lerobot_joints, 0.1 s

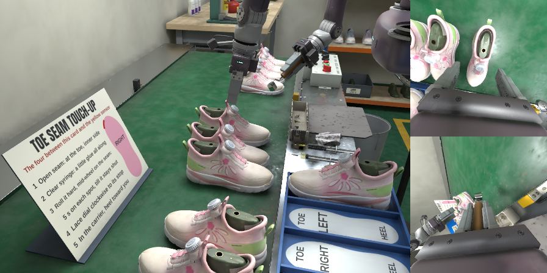R joints 37 35 70 69 -93 -53 -82, 410 -231 128, 50 63 -60, -37 -47 -80, 22. L joints -15 54 7 100 -27 11 -125, 487 92 144, 16 5 -99, 24 -97 -1, 82. Torso joints 849. Base. Camera 149 1017 512, 38 -81 -46, -91 -42 0
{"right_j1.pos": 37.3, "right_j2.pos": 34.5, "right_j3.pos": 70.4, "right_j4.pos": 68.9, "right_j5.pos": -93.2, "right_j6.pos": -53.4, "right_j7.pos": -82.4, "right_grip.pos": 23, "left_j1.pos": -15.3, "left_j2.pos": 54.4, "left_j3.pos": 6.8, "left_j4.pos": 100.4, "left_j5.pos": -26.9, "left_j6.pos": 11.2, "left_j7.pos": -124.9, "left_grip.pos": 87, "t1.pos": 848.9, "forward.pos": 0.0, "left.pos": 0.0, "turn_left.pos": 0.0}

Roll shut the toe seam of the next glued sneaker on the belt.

{"right_j1.pos": 37.4, "right_j2.pos": 34.6, "right_j3.pos": 70.4, "right_j4.pos": 68.9, "right_j5.pos": -93.3, "right_j6.pos": -53.5, "right_j7.pos": -82.4, "right_grip.pos": 13, "left_j1.pos": -16.0, "left_j2.pos": 57.7, "left_j3.pos": 10.3, "left_j4.pos": 95.8, "left_j5.pos": -33.7, "left_j6.pos": 9.3, "left_j7.pos": -117.3, "left_grip.pos": 87, "t1.pos": 848.9, "forward.pos": 0.0, "left.pos": 0.0, "turn_left.pos": 0.0}
